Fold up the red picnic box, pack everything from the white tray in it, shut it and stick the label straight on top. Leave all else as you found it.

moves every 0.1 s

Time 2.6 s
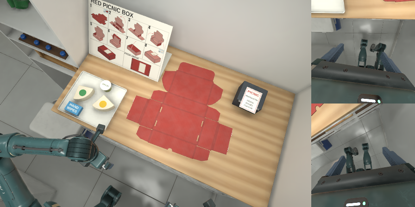C571 R523699217500600500581501441110e549657148 L445705267500600500581500441110e371662267

hold
R500499500 L500499500
R500495500e500495500 L500495500e500495500
R500489500e500489500 L500489500e500489500
R500484500e500484500 L500484500e500484500
R500481500e500481500 L500481500e500481500
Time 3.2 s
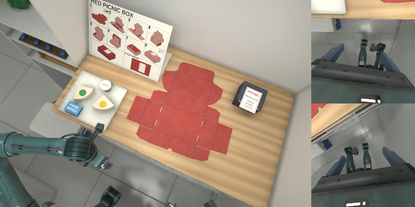C571 R523696217500600500581501441110e549653148 L445702267500600500581500441110e371658267

R500477500e499478500 L500476500e500478500
R500474500e499477500 L500474500e501477499
R500476500e500479500 L500477500e500478500
R500478500e500479500 L500478500e500479500
R500480500e500479500 L500480500e500479500
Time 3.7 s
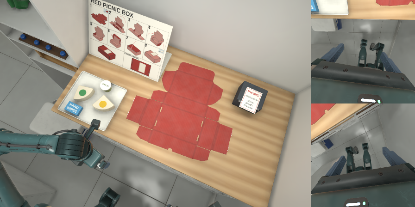C571 R523682217500600500581500441110e548641148 L445688267500600500581500441110e371646267

R500480500e500479500 L500480500e500479500
R500479500e500479500 L500479500e500479500
R500478500e500479500 L500478500e500479500
R500479500e500479500 L500479500e500479500
R500479500e500479500 L500479500e500479500
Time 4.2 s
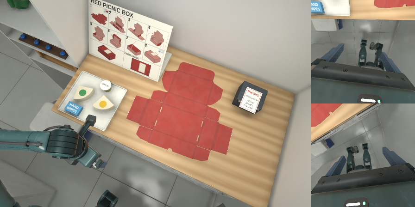C571 R523671217500600500581501441110e548630148 L445677267500600500581500441110e371634267

R500481500e500480500 L500480500e500480500
R500481500e500481500 L500481500e500481500
R500480500e500481500 L500481500e500481500
R500481500e500480500 L500481500e500480500
R500481500e500480500 L500481500e500480500
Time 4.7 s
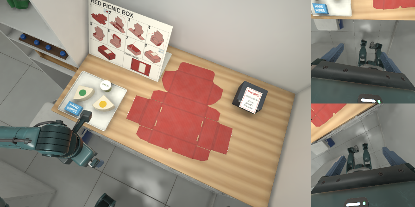C571 R523660217500600500581501441110e548619148 L445666267500600500581500441110e371624267

R500481500e500480500 L500481500e500480500
R500480500e500480500 L500480500e500480500
R500480500e500480500 L500480500e500480500
R500480500e500480500 L500480500e500480500
R500480500e500480500 L500480500e500480500
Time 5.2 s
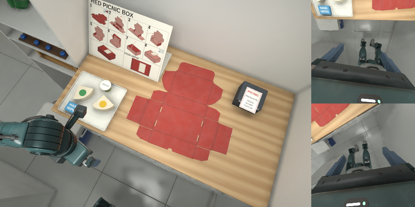C571 R523649217500600500581500441110e548608148 L445656267500600500581500441110e371613267

R500481500e501480500 L500481500e500481501
R500485500e502481500 L500485500e499481501
R500490500e501485500 L500490500e499485501
R500495500 L500495500
hold
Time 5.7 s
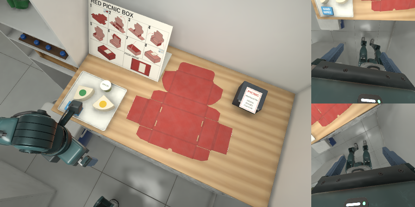C571 R523643217500600500581500441110e549600148 L445649267500600500581500441110e371605267

hold
R500499500
hold
hold
B501502498
B503507495
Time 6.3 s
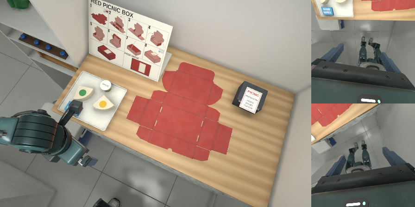C571 R523642217500600500581501441110e548600148 L445649267500600500581500441110e371605267

B507514490
B510521486
B513527482
B514531479
B516533477
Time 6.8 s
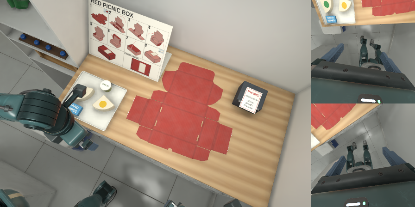C571 R520642223500600500577501437110e541600153 L445649278500600500577500437110e371605282

B516534477
B516534477
B515532478
B514529479
B512525482
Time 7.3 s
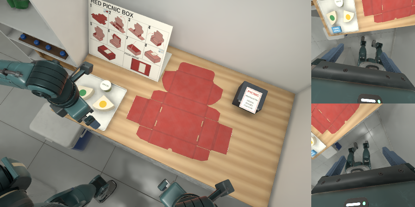C571 R515642234500600500571500430110e531600161 L446649295500600500571500430110e372605304

B509519487
B506513491
B503506496
hold
hold
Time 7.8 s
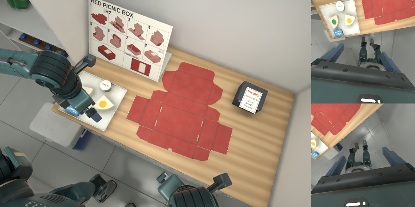C571 R514642237500600500570500428110e528600164 L446649300500600500570500428110e373605312

hold
hold
hold
hold
R498501501500499501500
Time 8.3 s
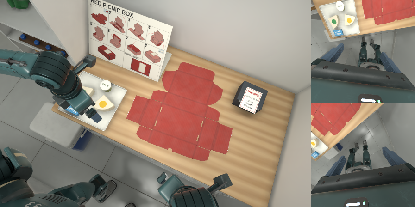C571 R514642237500600500570501428110e528600164 L446649299500600500570500428110e373605312

R495502502501499503500
R493502504502498506500
R490502505503498508500
R487503507503497510500e508511503
R484503508504496512500e510514504
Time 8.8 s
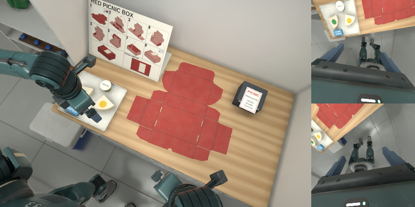C571 R509644239486599504572513432110e530603165 L446649299500600500570500428110e373605312

R482502509504496514500e510515503
R481500509505496516500e510517503
R480498508506496518500e512520502
R479496509507496520500e512522501
R478493509508496521500e512524501
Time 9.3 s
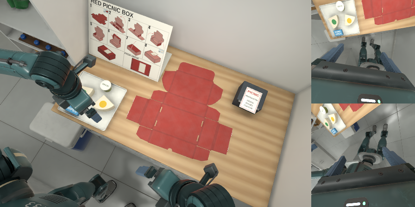C571 R498643244454588511568543440110e536613166 L446649299500600500570500428110e373605312

R479489509509497523500e512527500
R481484508509498525500e511528499
R483480508509500527500e510530498
R485475510509503529500e509530498
R487470514508507532500e508531498
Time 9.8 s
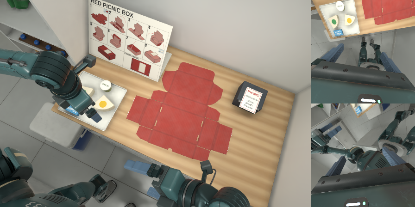C571 R489632248419553524537578450110e542628166 L446649299500600500570500428110e373605312

R490466518505511536500e507534499
R493463523499515540500e505533500
R498462527493517541500e504532501
R502465529488516541500e503529504
R506471530484515542500e501524505 Le500500500
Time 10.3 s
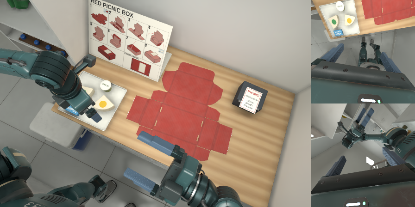C571 R487613262412493547463572441110e544644167 L446648299500600500570500428110e373604312

R511478531480513542500e500522505
R516483531478512543500e499522507
R521487530478511543500e499521505
R526496529477510544500e498523506
R532505529477509545500e498521505
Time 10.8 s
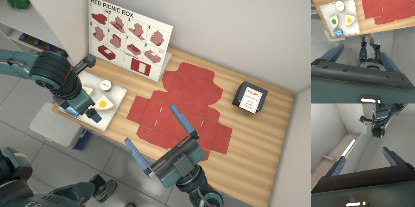C571 R498606278445460574422494438110e544656170 L446649299500600500570500428110e373605312

R537512528478509545500e497521505
R541522526477510545500
R543531523477512544500
R543541520477513542500
R543550517477513540500
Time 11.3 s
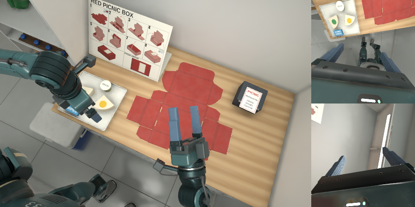C571 R519622291492473596451417473110e542667172 L446649299500600500570500428110e373605312

R541558513476514538500e495518503
R537565507475514536500e494518504
R532571501473513533500e494517503
R525573494472512530500e494516504
R517573488472510528500e494515504
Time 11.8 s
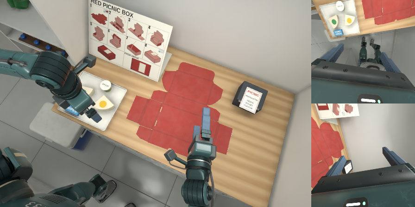C571 R535655293516521597504402520110e538676174 L446649299500600500570500428110e373605312

R509572483472508526500e494514503
R501568479472505524500e494512503
R495562474472502522500e494512503
R490554471473500521500e494511503
R485547470475498520500e494510503
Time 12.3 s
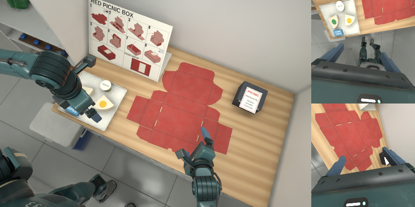C571 R536689281503570571544435562110e535683175 L446649299500600500570500428110e373605312

R482539470477496519500e495509503
R481532470480494517500e495509502
R481525471482493516500e495508502
R481519472484493515500e496506502
R483514475486493513500e496506501
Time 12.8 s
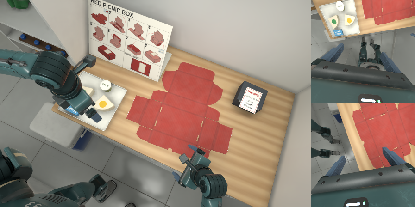C571 R526706266472587540550478584110e532688175 L446649299500600500570500428110e373605312

R485510478489493512500e496506501
R487507481491494511500e497505501
R489505484493494509500e497504501
R492503487494495506500e498503501
R494501491496497505500
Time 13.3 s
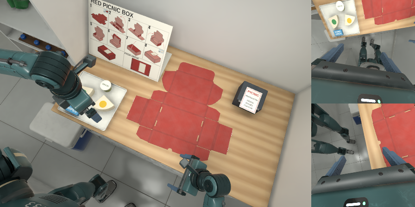C571 R520709256453586521541500591110e531690176 L446649299500600500570500428110e373605312

R497501494498498503500
hold
R500500499
hold
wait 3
L503502501501501500500
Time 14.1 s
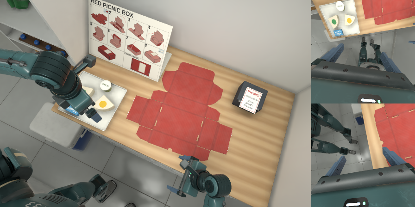C571 R519710254450585519540503592110e531691176 L446649299500600500570500428110e373605312

L507504504502501500500
L512506506503502499500e510505505
L516509508504503498500e514508507
L520512510504504498500e517509508
L525515511505505498500e521511508
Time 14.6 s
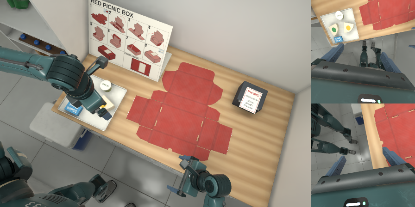C571 R519709254451585519540503592110e531691176 L454653304502600506566503425110e379607314

R500501500 L530518511506506497500e525514509
L533520511506507496500e527518510
L536522510506508496500e528521510
L539525509506508495500e530526509
L541528507506508494500e530530508
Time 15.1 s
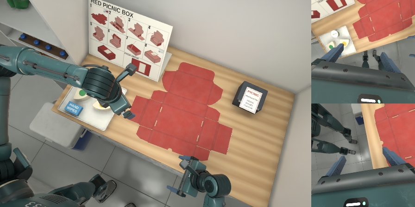C571 R519710254451585519540503592110e531691176 L473665309510598517555508417110e394618320

L542530504505508493500e529534507
L542532502504508492500e528539506
L541533500503507492500e526543504
L539534498503506492500e524544501
L537535497502505492500e522546498
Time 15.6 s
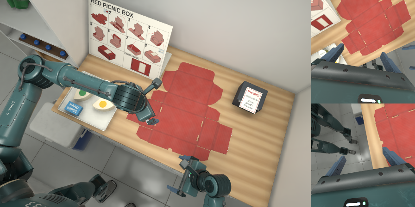C571 R519710254451585519540503592110e531691176 L495683310526594521545507411110e409638322

Re500500500 L533535496501504492500e518547496
L529535496501503492500e516545493
L525534496501502493500e512545491
L522533496500501494500e510543489
L517531496499500495500e505539489
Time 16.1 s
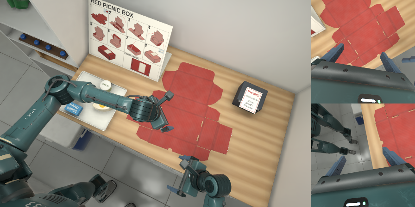C571 R519710254450585519540503592110e531691176 L509701308537591520542503409110e417663318

L513529497500499496500e504535488
L510526498500499496500e502532488
L508522498500499497500e501526489
L505518499500499498500e500520491
L503514498e500515493
